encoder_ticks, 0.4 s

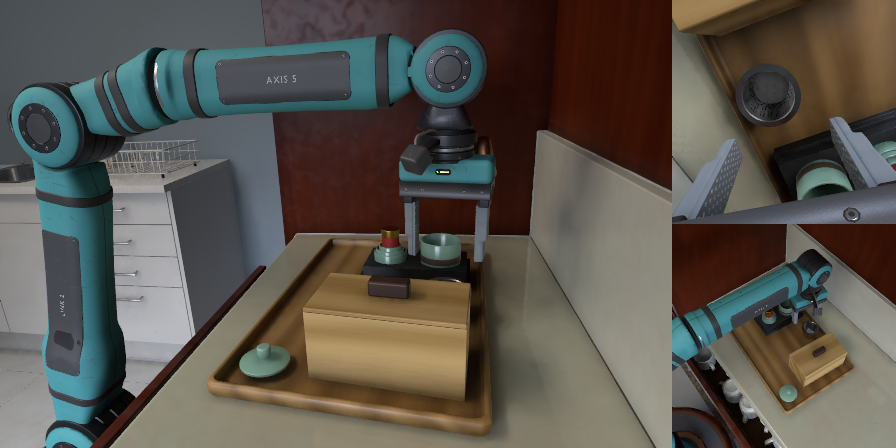R joints -1 6 85 0 90 -80, 715 17 94, 0 1 -100, -99 15 0, 75. Camera 735 -555 311, -27 91 -30, 96 27 -6
2032,2111,3010,2052,3069,1136,75

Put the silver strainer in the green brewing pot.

2061,2115,3014,2048,3062,1108,75
